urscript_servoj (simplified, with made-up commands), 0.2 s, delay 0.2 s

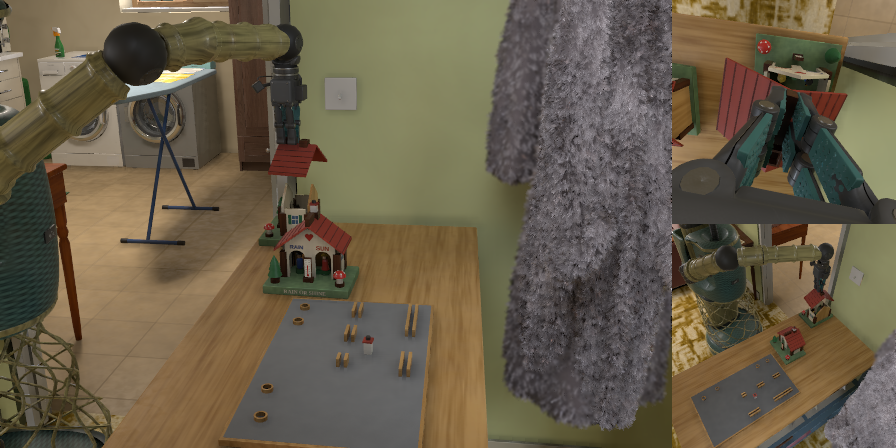R joints 127 -1 68 71 133 85 -100, 733 240 1070, -1 0 -100, 30 95 0, 9. Torso joints 473. Camera 901 -1570 1469, -3 94 -33, 100 2 -2
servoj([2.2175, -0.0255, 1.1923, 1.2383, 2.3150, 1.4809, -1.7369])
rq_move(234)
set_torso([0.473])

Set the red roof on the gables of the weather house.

servoj([2.1405, -0.0545, 1.1924, 1.2801, 2.2415, 1.4034, -1.8348])
rq_move(255)
set_torso([0.474])
